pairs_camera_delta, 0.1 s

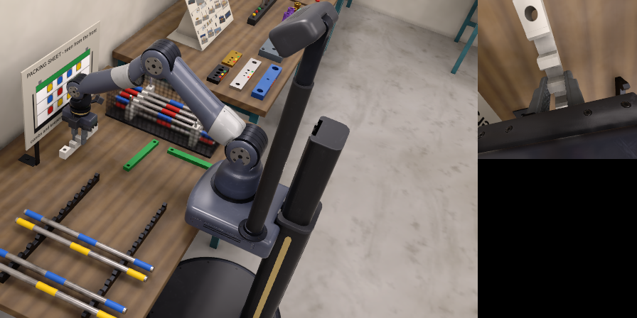R -561 -70 1865, -21 74 64, 92 38 -14, 24. Base. Camera 2137, 21 -74 -64

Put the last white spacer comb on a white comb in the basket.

position x=+5 y=-15 z=-11 rotation rx=+0.0 ry=-0.1 rz=+0.1 grip=-24 | base forward=+0 left=+0 turn_left=+0.0
